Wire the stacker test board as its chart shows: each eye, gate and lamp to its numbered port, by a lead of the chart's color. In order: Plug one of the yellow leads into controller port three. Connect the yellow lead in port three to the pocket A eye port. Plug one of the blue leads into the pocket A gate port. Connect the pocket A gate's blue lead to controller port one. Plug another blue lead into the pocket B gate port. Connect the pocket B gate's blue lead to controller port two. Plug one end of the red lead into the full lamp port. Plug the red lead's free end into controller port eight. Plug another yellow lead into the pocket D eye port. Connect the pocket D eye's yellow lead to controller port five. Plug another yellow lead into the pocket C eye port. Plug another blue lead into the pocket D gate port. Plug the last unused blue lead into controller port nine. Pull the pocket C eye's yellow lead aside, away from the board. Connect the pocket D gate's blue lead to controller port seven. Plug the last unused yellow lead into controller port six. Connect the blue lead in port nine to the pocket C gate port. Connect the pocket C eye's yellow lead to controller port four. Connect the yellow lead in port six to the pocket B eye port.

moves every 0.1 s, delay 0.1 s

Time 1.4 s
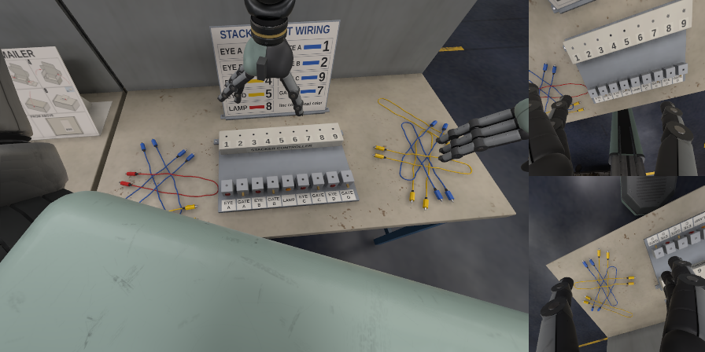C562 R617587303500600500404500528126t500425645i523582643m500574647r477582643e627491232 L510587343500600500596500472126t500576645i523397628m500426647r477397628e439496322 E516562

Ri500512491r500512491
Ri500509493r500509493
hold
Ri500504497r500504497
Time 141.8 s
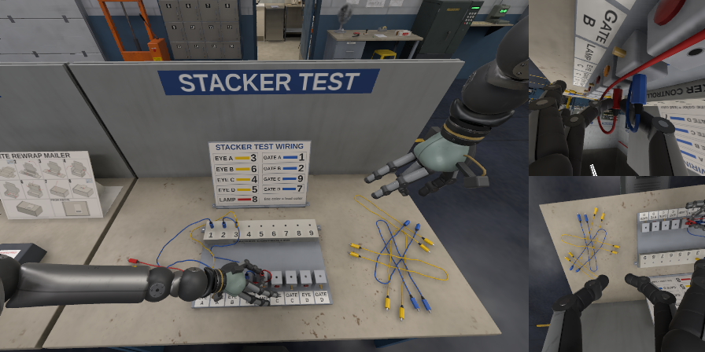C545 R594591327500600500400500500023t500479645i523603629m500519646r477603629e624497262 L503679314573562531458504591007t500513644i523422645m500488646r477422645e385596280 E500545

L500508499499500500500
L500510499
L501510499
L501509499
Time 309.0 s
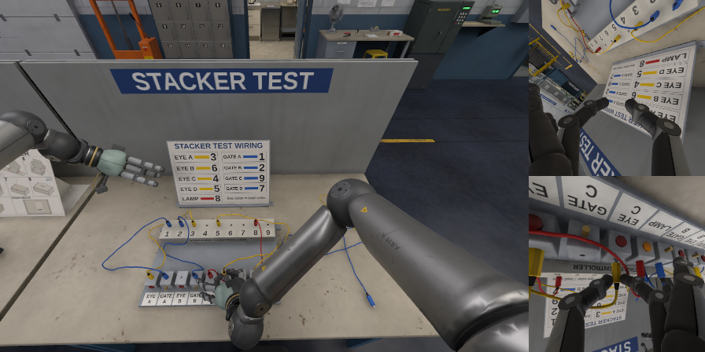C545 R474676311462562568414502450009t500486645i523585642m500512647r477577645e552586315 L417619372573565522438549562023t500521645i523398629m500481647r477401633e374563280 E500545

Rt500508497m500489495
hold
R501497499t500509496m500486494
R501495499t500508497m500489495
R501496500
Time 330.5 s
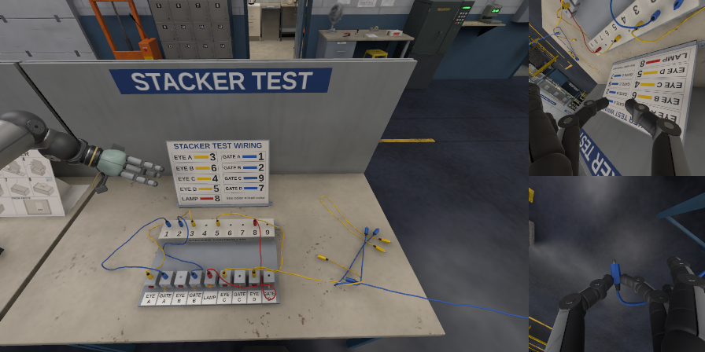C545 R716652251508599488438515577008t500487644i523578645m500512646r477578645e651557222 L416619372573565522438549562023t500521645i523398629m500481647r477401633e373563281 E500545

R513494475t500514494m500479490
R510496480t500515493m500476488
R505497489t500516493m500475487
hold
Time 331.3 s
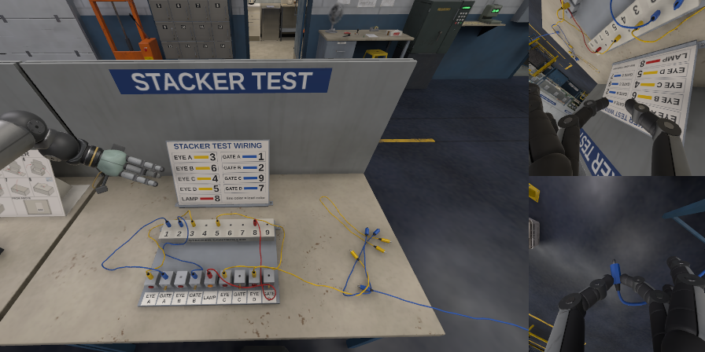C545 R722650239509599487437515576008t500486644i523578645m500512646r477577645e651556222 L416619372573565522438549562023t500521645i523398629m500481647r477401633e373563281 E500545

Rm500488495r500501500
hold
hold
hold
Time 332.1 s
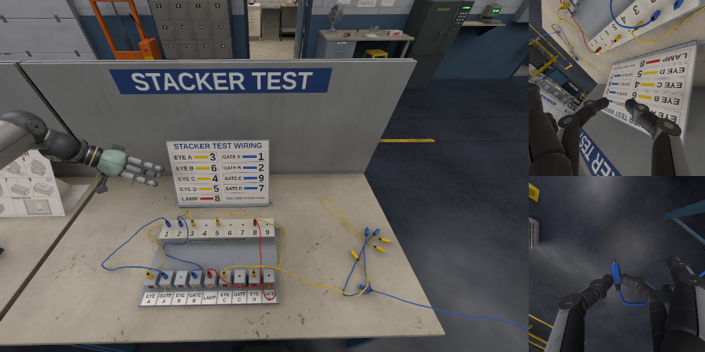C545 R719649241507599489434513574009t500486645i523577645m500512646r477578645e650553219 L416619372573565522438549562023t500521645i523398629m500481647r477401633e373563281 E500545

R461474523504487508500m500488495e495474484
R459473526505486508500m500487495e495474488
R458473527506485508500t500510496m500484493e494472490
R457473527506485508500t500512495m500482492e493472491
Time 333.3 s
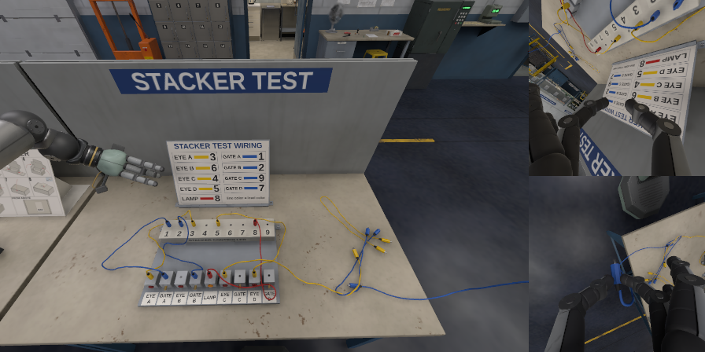C545 R668618273477597509405476520007t500487644i523578645m500512646r477578645e642524208 L417619372573565522438549562023t500521645i523398629m500481647r477401633e374562281 E500545

R451492518510486506500
R450501514510487505500
R448509511510487505500t500514494i500499500m500479490
R449515507511487505500t500515493m500476488
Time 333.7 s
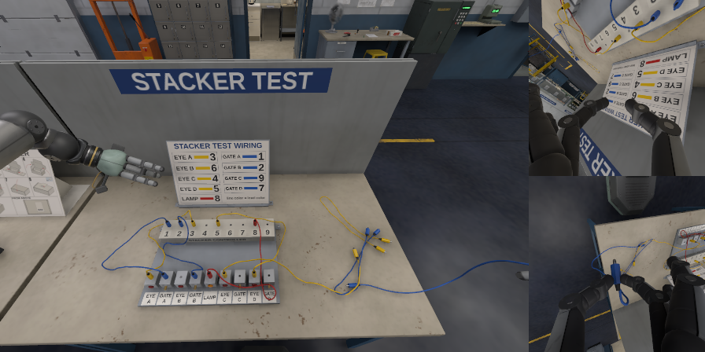C545 R644615282465592518406466493007t500487644i523578645m500512646r477578645e640527200 L416619372573565522438549562023t500521645i523398629m500481647r477401633e374562281 E500545

R449518506512486505500t500516493m500475487
R450519505512487504500
R449520505512488504500i500501500
R450519505512488504500
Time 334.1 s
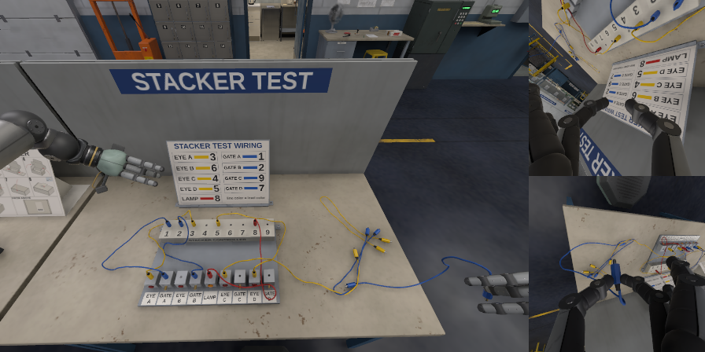C545 R621623286455586525413464468007t500487644i523577645m500512646r477578645e640532196 L416619372573565522438549562023t500521645i523398629m500481647r477401633e374563281 E500545

R450519506513488503500e504515502
R449520506513488503500e507516503
R449520505514489503500
R449520505514489502500
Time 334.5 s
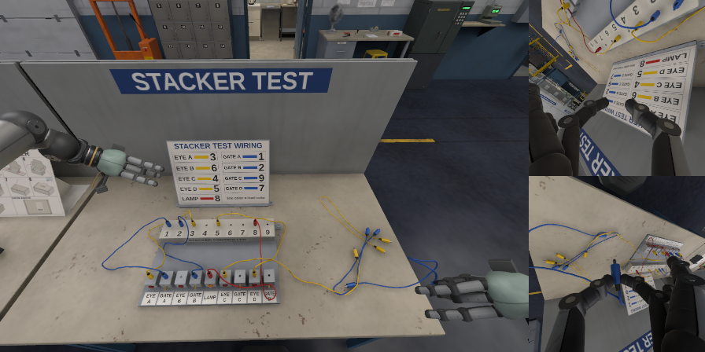C545 R599631289446578532422468446007t500487644i523578645m500512646r477578645e642539198 L417619372573565522438549562023t500521645i523398629m500481647r477401633e374563281 E500545

R450519505514489501500
R449519506514490502500
R450518507514490502500
R449518508515490501500
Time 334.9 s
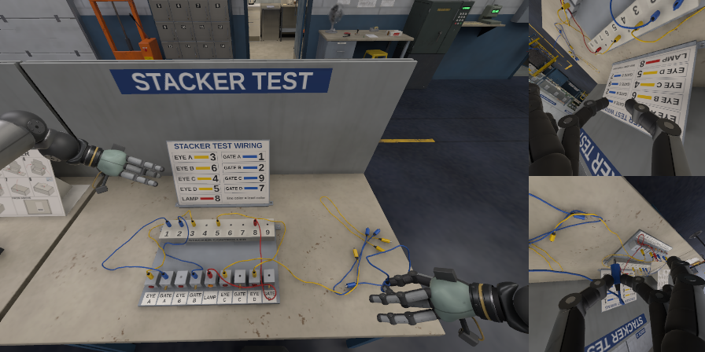C545 R579638292439570538432477431007t500487644i523578645m500512646r477578645e646543205 L417619372573565522438549562023t500521645i523398629m500481647r477401633e374563281 E500545

R448516509515491501500
R448513512510495501500
R447511514505498500500
R446510515
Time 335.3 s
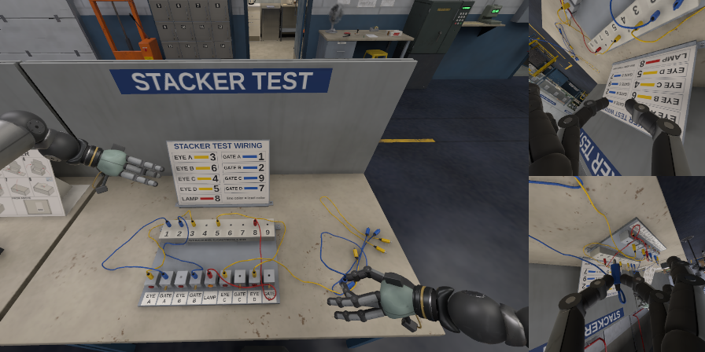C545 R556644296433561542441491420007t500487644i523578645m500512646r477578645e652554226 L417619372573565522438549562023t500521645i523398629m500481647r477401633e374563281 E500545

R446509515
R447509515e484535570
R449510515e476533568
R450515515
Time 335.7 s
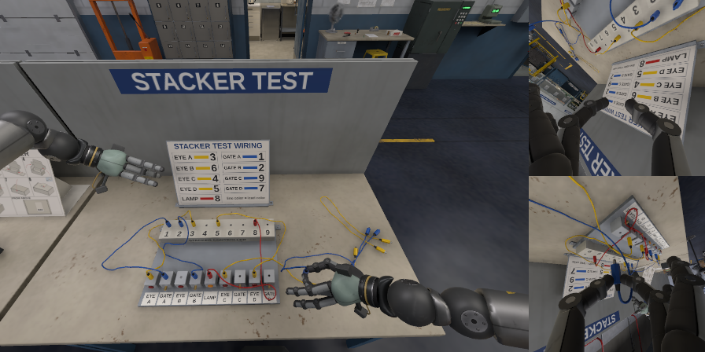C545 R530649304433560543442492419007t500487644i523578645m500512646r477578645e646574262 L417619372573565522438549562023t500521645i523398629m500481647r477401633e374562281 E500545

R454522514
R465532512
R478539509
R488536505e480522515
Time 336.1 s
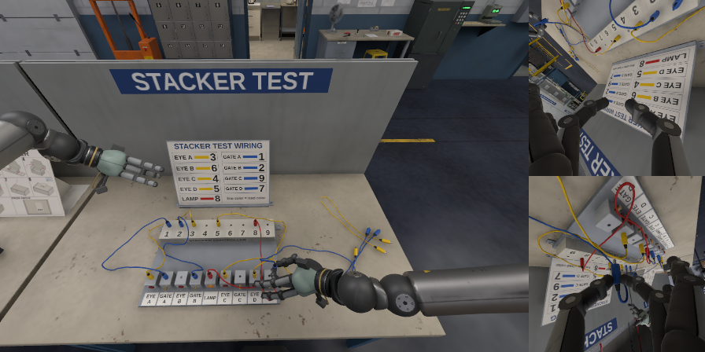C545 R513661310433561543441492419007t500487644i523578645m500512646r477578645e633589279 L417620372573565522438549562023t500521645i523398629m500481647r477401633e374563280 E500545

R495525502
R499512500t500513494m500479490
R501504499t500508497i500499500m500486494r500499500
Rt500507497m500488495
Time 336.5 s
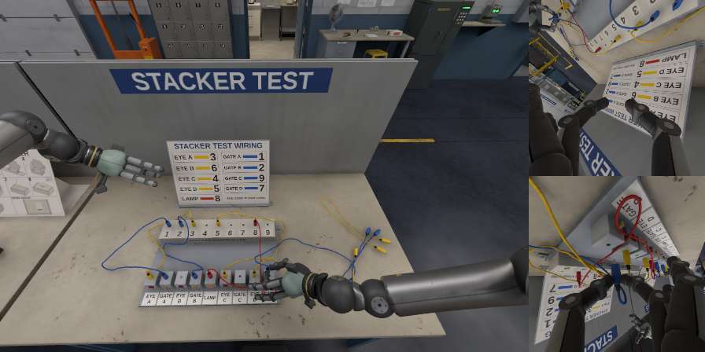C545 R510670311433560543441492419008t500487644i523578645m500512646r477578645e629593281 L417619372573565522438549562023t500521645i523398629m500481647r477401633e374562280 E500545

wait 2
Rt500508497i500501500r500501500
hold
R502499500
R503499500
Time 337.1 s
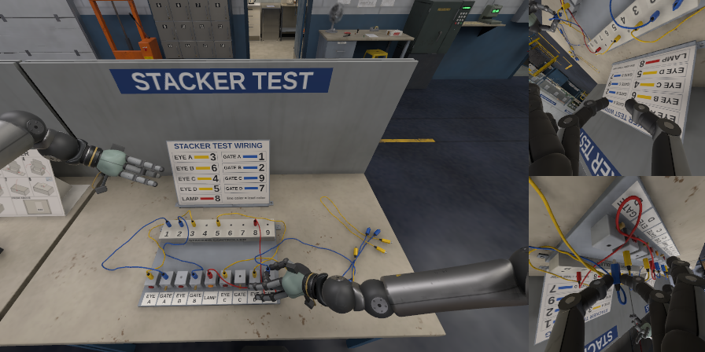C545 R510670311433560543441492419008t500486645i523578645m500512646r477578645e629593281 L417619372573565522438549562023t500521645i523398629m500481647r477401633e374562280 E500545

hold
hold
hold
R503506499
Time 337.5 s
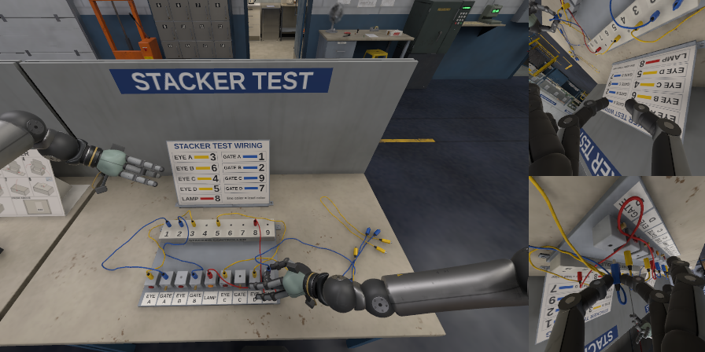C545 R510670312433560543441492419008t500486645i523578645m500512646r477578645e629592281 L417619372573565522438549562023t500521645i523398629m500481647r477401633e374562280 E500545

R505512499
R504512499m500489495
R503510499
R502507499
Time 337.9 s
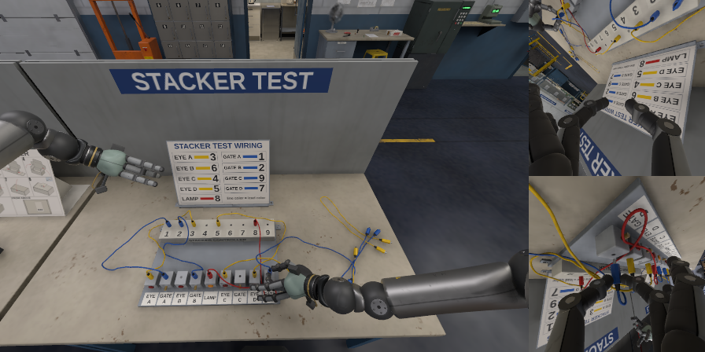C545 R512675312433560543441492419009t500486645i523578645m500512646r477578645e629594280 L417619372573565522438549562023t500521645i523398629m500481647r477401633e374562280 E500545

R501505499
hold
hold
Rt500509497m500487495
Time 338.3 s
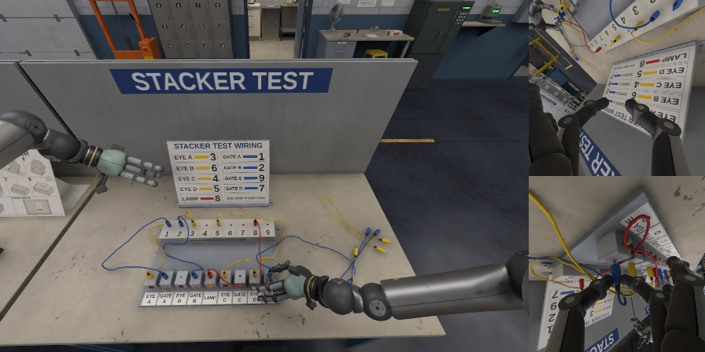C545 R512676312433560543441492419009t500486645i523578645m500512646r477578645e628595280 L417619372573565522438549562023t500521645i523398629m500481647r477401633e374562281 E500545

Rt500510496m500484494
Rt500512495m500482492
Rt500513494m500479490
Rt500515493m500478489
Rm500477488
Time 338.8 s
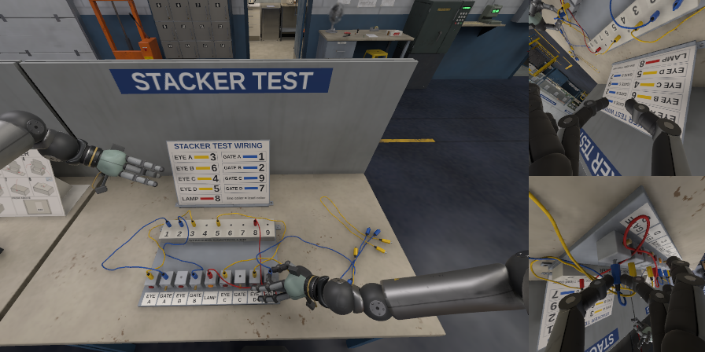C545 R512676312433560543441492419008t500487644i523578645m500512646r477578645e628595280 L417619372573565522438549562023t500521645i523398629m500481647r477401633e374562281 E500545

hold
R501498499
R501496499
Rt500513495m500480491
Rt500508497i500499500m500487495r500499500
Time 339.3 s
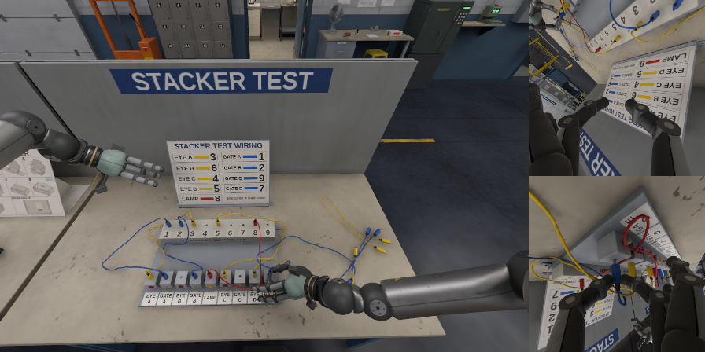C545 R512676312433560543441492419007t500487644i523578645m500512646r477578645e629595280 L417619372573565522438549562023t500521645i523398629m500481647r477401633e374562281 E500545

R500500499t500506498m500490496
R500501499
R501502499m500489496r500501500
R501502499t500507497i500501500
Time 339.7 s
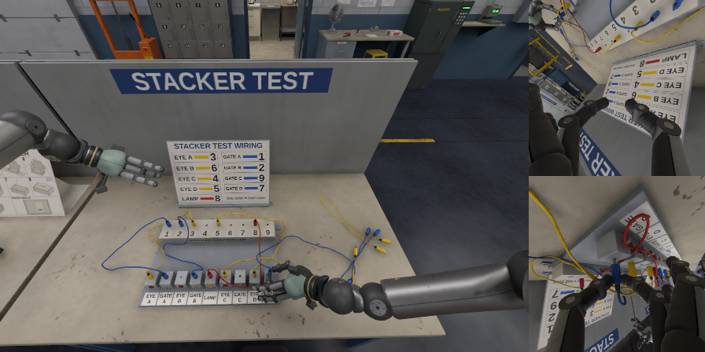C545 R512676312433560543441492419008t500486645i523577646m500512646r477577645e628595280 L417619372573565522438549562023t500521645i523398629m500481647r477401633e374562280 E500545

R501502499500499500500
hold
Rt500509496m500486494
Rt500510496m500484493
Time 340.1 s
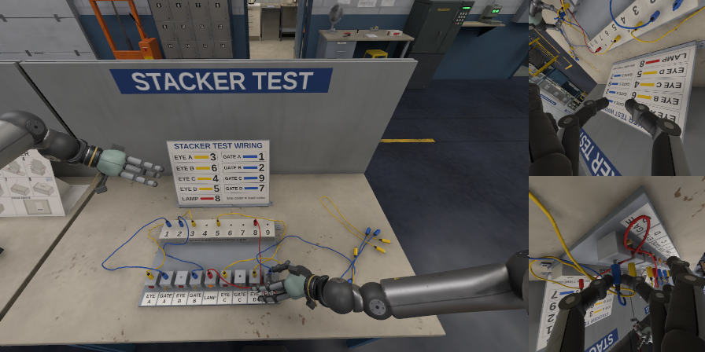C545 R512676312432560542442492419008t500486645i523578645m500512647r477578645e628595280 L417619372573565522438549562023t500521645i523398629m500481647r477401633e374562281 E500545

Rt500512495m500482491
Rt500513494m500479490
Rt500514494m500478489
Rt500515493m500477488
Rt500518492i500500499m500473486r500500499
R501502499t500523488m500466480
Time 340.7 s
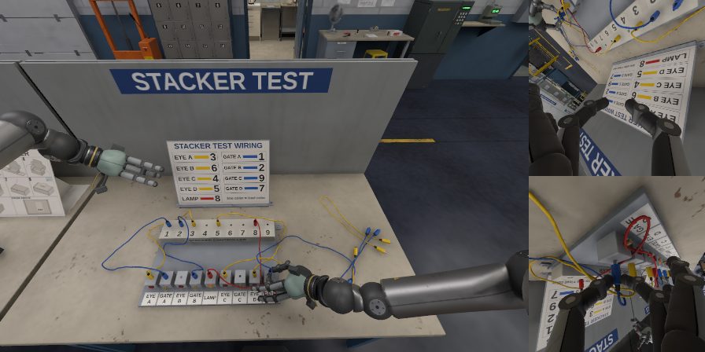C545 R512676312432560542442492419007t500487644i523578645m500512646r477578645e628595280 L417619372573565522438549562023t500521645i523398629m500481647r477401633e374562281 E500545

R501503499501500500500m500466479
R501505499m500465479
R501506498501500499500
R501507499
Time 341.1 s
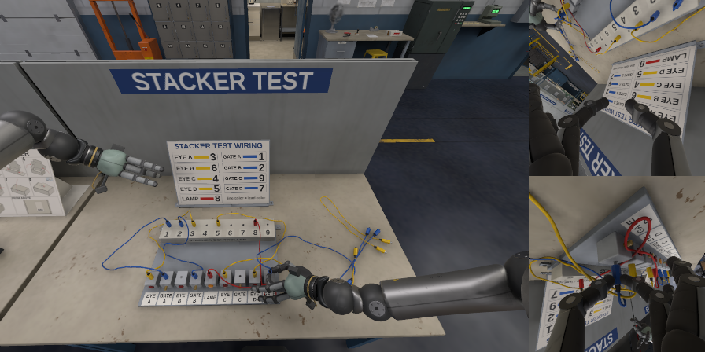C545 R512677312432559543442493419006t500488644i523578645m500512646r477578645e628596280 L417619372573565522438549562023t500521645i523398629m500481647r477401633e374563281 E500545

R501509500r500500501
R501511500
R501513499
hold
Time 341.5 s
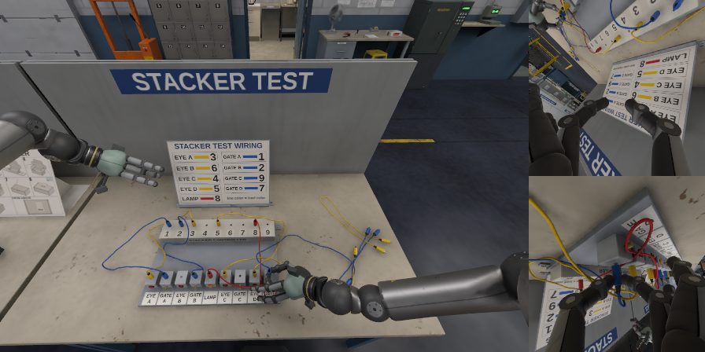C545 R511679313432559543442493419006t500488644i523578645m500512646r477578645e627597280 L417619372573565522438549562023t500521645i523398629m500481647r477401633e374563281 E500545

hold
hold
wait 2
R501503499t500511495m500481491e497499505
R500500499t500501500m500499500
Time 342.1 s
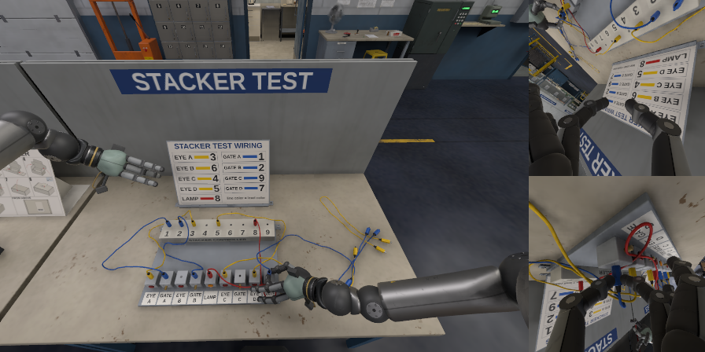C545 R511679313432559543442493419006t500488643i523578645m500512646r477578645e627597280 L417619372573565522438549562023t500521645i523398629m500481647r477401633e374563282 E500545

R500499499t500499500m500501500
hold
Rt500499500
Rt500499500i500502499m500500499r500502499
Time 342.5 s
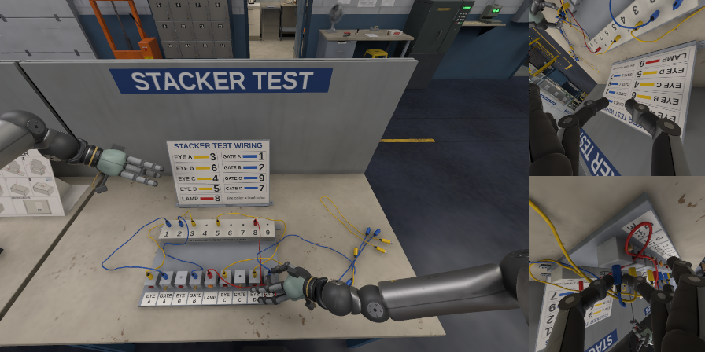C545 R511679312433560543442493419010t500486644i523578645m500514646r477578645e627596280 L417619372573565522438549562023t500521645i523398629m500481647r477401633e374562280 E500545

R500499499t500496500i500503499m500504500r500503498
R502499498t500495500m500504500
R510498493497500497500r500502499
R519496487494500492500t500498500i500506497m500501500r500506497
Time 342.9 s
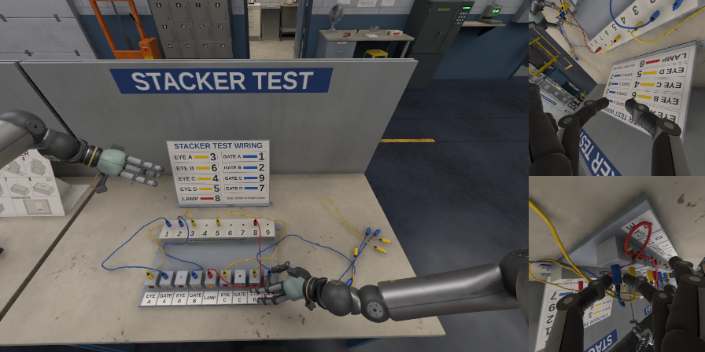C545 R512679311433561543442493419017t500483644i523581644m500517646r477580644e628595280 L417619372573565522438549562023t500521645i523398629m500481647r477401633e374562280 E500545

R523489484492500488500t500499500i500512493r500512493
R521482485491500487500t500499500i500516490r500514492
R515471490491500487500t500499501i500515490r500513491
R509464497494499488500i500511492m500501500r500511492e498465523
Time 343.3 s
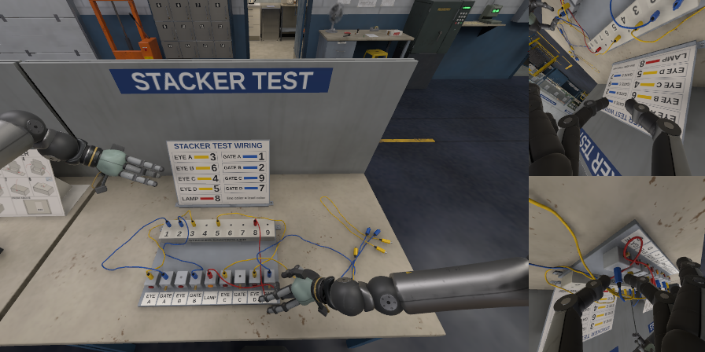C545 R521673305445576535441494420019t500481644i523593636m500518646r477593637e633584281 L417619372573565522438549562023t500521645i523398629m500481647r477401633e374562281 E500545

R511460505500496488500i500507495
R517460511506492488500t500499500r500504497
R525470515508489487500i500502498r500504496
R532482518508489487500
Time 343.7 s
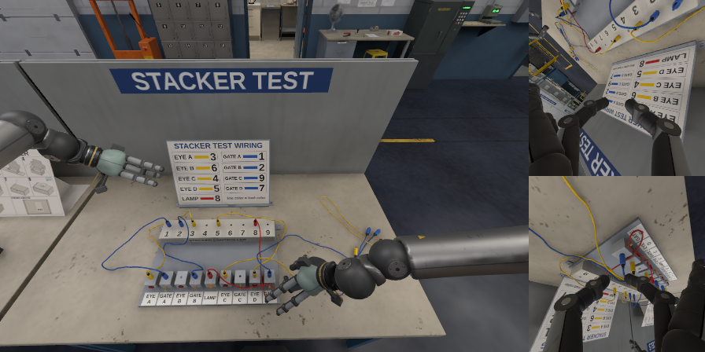C545 R527659307455583534446505416021t500480645i523602630m500519646r477600632e634573286 L417619372573565522438549562023t500521645i523398629m500481647r477401633e374562280 E500545

R536491520508489487500
R537496520508488487500
R537499520508488487500r500501499e510486487
R538500521508489486500
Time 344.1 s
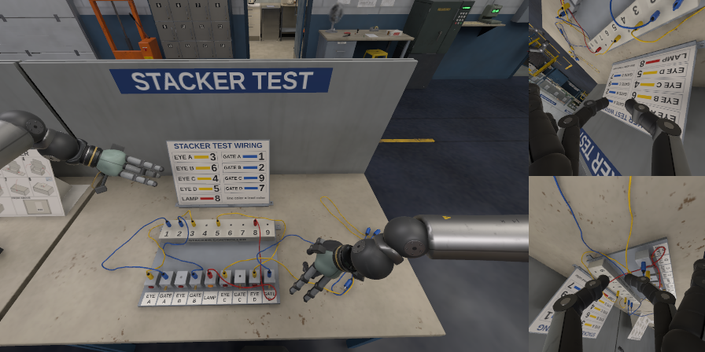C545 R541654316466586537464524410021t500480645i523602629m500519646r477602629e638564282 L417619372573565522438549562023t500521645i523398629m500481647r477401633e374562280 E500545

R536500521507489487500
R537500521506488487500
R537499520505488486500
R537499520505489486500
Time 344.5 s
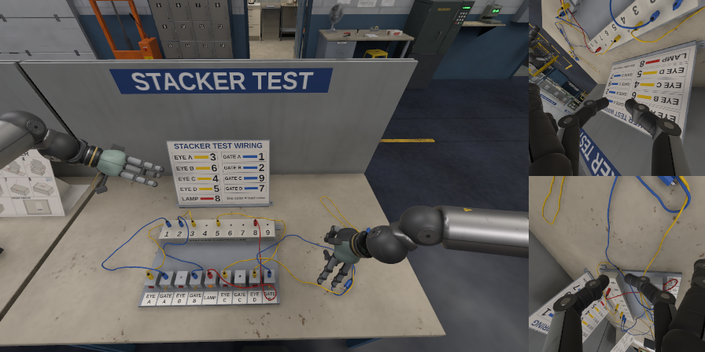C545 R559654327478588542490540409021t500480645i523602629m500519646r477602629e643559274 L417619372573565522438549562023t500521645i523398629m500481647r477401633e374562280 E500545

R537500520505489486500
R536499520505488486500
R537499521504488485500e501494498
R537500521504488485500e499494499
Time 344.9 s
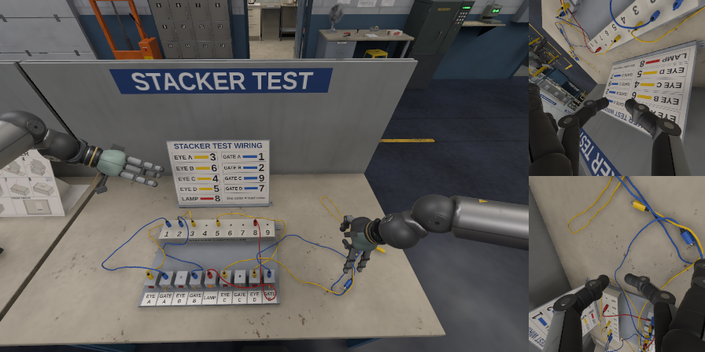C545 R573654336487589545512546412021t500480645i523602629m500519646r477602629e645558271 L417619372573565522438549562023t500521645i523398629m500481647r477401633e374562280 E500545

R536499521503489486500
R536499520502489486500
R536499520502488485500
R537500520502488485500
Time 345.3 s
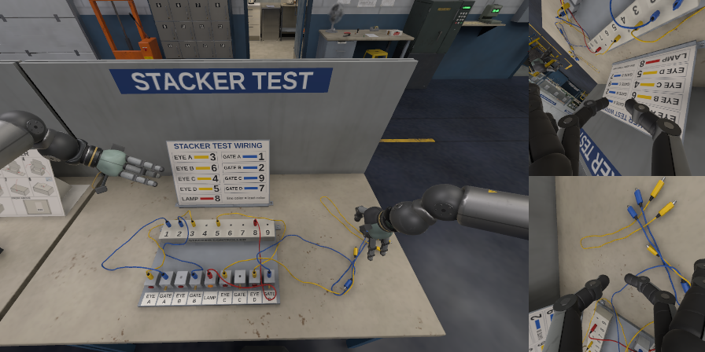C545 R591654347500588547540543419021t500480645i523602629m500519646r477602629e645556269 L417619372573565522438549562023t500521645i523398629m500481647r477401633e374562280 E500545

R536501519501489485500
R536503520501489484500
R531511518501489485500
R526521514500489485500
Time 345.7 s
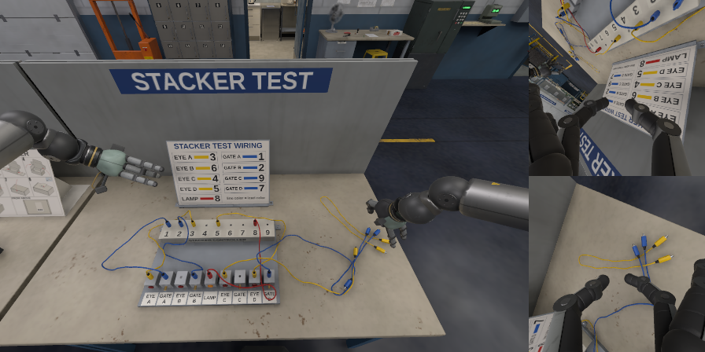C545 R607655356512586550562532429021t500480645i523602629m500519646r477602629e644557271 L416619372573565522438549562023t500521645i523398629m500481647r477401633e373562280 E500545

R517532507499489484500
R507538502499489484500
R501542499498489485500e484522524
R499541498498490486500e485526520
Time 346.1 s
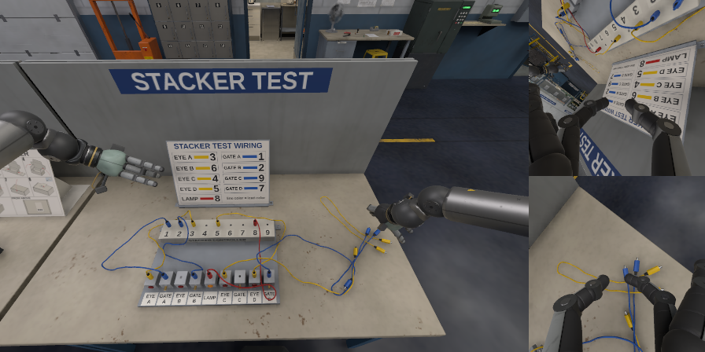C545 R613668359521584551577517439021t500480645i523602629m500519646r477602629e641560277 L416619372573565522438549562023t500521645i523398629m500481647r477401633e373562280 E500545

R500533498499493490500e487522515
R500524498500497495500e490515511
R500513498500499498500
hold
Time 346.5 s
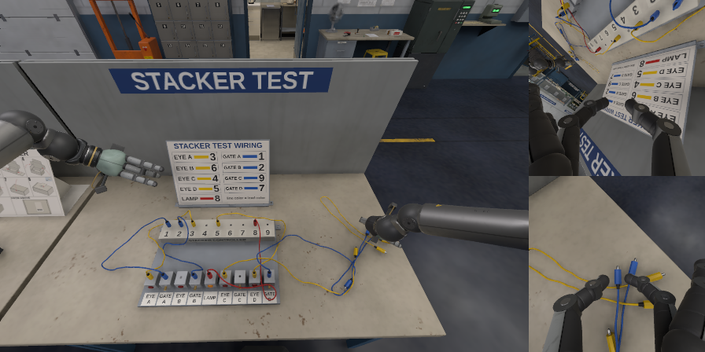C545 R613683359529581551585503448021t500480645i523602629m500519646r477602629e635570284 L417619372573565522438549562023t500521645i523398629m500481647r477401633e373562280 E500545

hold
R500499499
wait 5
R499499499
hold
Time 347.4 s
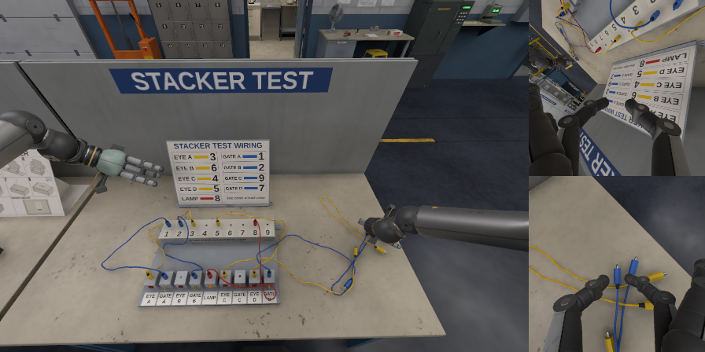C545 R613684359529581551585503448021t500480645i523602629m500519646r477602629e635570284 L417619372573565522438549562023t500521645i523398629m500481647r477401633e374562280 E500545

hold
hold
R501509500500496500500
R501518500500492500500e498511499
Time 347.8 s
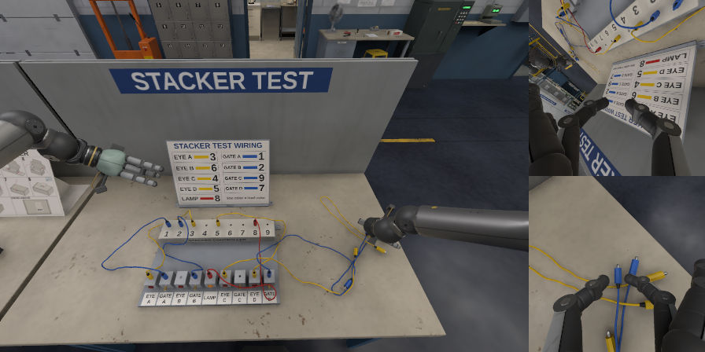C545 R613685360528581552586503450021t500480645i523602629m500519646r477602629e635570285 L417619372573565522438549562023t500521645i523398629m500481647r477401633e374562280 E500545

R501519499500493500500e498515497
R502516499501496500500e497513499
R501515499
R500513499500499500500
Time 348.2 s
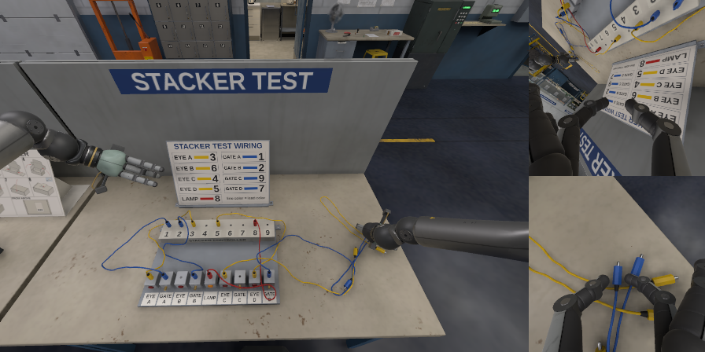C545 R612693360524581554590503456021t500480645i523602629m500519646r477602629e634575284 L416619372573565522438549562023t500521645i523398629m500481647r477401633e373562280 E500545

R500508499
Rr500499501
Rm500502501
Rm500502502r500498502
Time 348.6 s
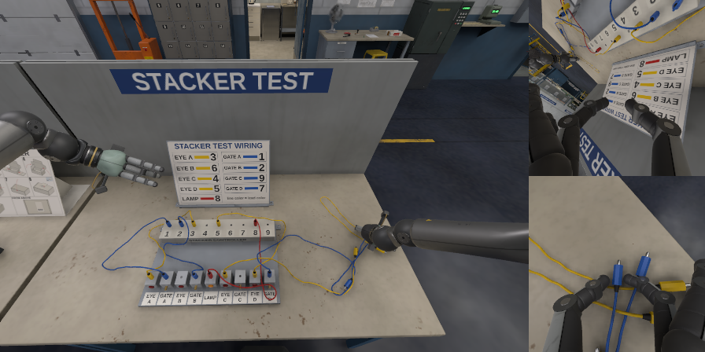C545 R613695360524581554590503456019t500480644i523602629m500517646r477603629e634577285 L417620372573565522438549562023t500521645i523398629m500481647r477401633e374563281 E500545

Rt500499501
Rr500499501
Rm500503502
hold
